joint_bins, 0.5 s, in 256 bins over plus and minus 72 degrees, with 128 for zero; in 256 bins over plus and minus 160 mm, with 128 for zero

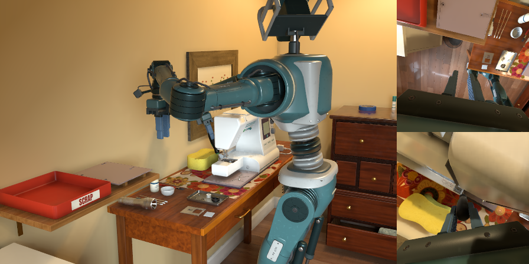R joints 90 34 -111 66 -80 90 -12, 512 -296 948, -29 -15 -94, -66 75 8, 25. L joints 82 77 -69 123 95 -102 46, 357 329 1098, 0 0 -100, -1 -100 0, 23. Torso joints 473. Base. Camera -393 1389 1382, 49 -85 -21, -87 -50 -2

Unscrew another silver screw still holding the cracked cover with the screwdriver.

126 128 132 127 125 130 23 1 128 128 128 128 128 128 128 54 128 128 128 128
